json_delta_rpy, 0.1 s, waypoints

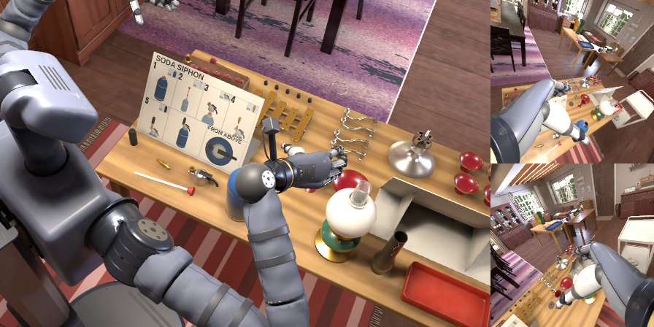R 451 -313 587, 70 44 -57, 58 -81 10, 96, tips 15 -12 123, 21 106 124, 4 106 125, -13 107 122, -28 104 102. L 457 188 650, 1 -83 -56, -99 -9 11, 96, tips 15 12 123, 21 -106 124, 4 -106 125, -13 -107 122, -28 -104 102. Base. Camera -155 -593 1392, 47 35 -81, 68 -73 8

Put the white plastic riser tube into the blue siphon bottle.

{"right": {"position": {"x": 2.9, "y": -0.5, "z": -0.1}, "rotation": {"roll": 0.1, "pitch": 0.0, "yaw": -0.1}}, "left": {"position": {"x": 2.9, "y": -0.4, "z": 0.0}, "rotation": {"roll": -0.1, "pitch": 0.0, "yaw": 0.0}}, "base": {"forward": -1.1, "left": 0.0, "turn_left": -4.2}}
